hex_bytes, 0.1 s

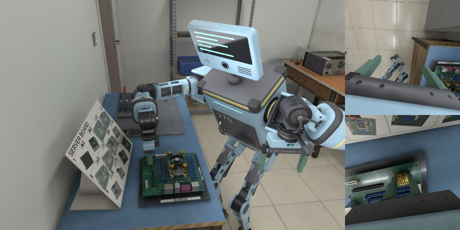R -107 696 854, 1 100 0, -11 0 99, 29. L 347 526 603, 1 100 0, -100 1 8, 110. Base. Camera 751, 0 48 88, 100 1 0

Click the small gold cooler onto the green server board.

800800800800800800A27800800800800800800000800800800
